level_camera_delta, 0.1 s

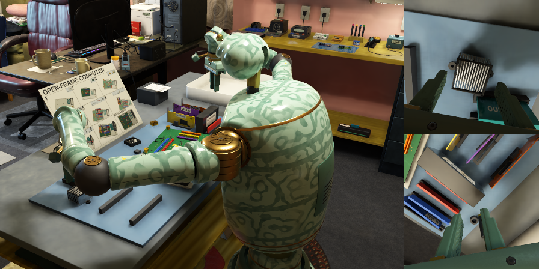R 62 592 1674, 0 100 0, -43 0 90, 26. L -371 701 1088, 0 100 0, -84 0 55, 70. Base. Camera 1595, 1 44 90, 100 -2 0

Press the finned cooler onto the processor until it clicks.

R499500500 L501508501500500500500 B500500500
